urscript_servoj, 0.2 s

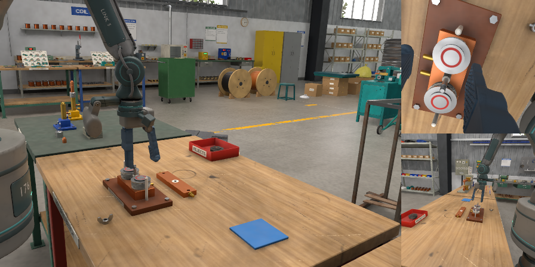R joints 0 29 129 0 23 -112, 441 1 117, -1 0 -100, -93 -37 1, 60. Torso joints 253. Base. Camera 444 -904 432, 20 95 -25, 98 -20 2
servoj([-0.0021, 0.5005, 2.2462, 0.0007, 0.3999, -1.9484])
rq_move(85)
set_torso([0.253])
set_base([0.000, 0.000, 0.0000])

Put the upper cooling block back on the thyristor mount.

servoj([-0.0566, 0.5220, 2.1472, 0.0015, 0.4800, -1.8948])
rq_move(84)
set_base([0.000, 0.000, -0.0001])
